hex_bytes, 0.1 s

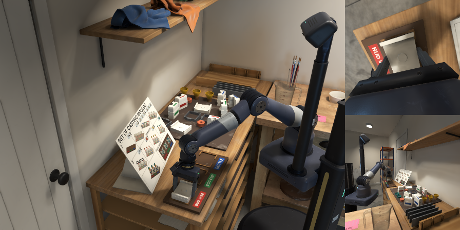R 41 1012 1095, -8 98 -16, -90 -1 43, 75. Base. Camera 1050, 0 50 87, 100 1 0

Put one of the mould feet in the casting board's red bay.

7FD7FE80780080080067B800800800
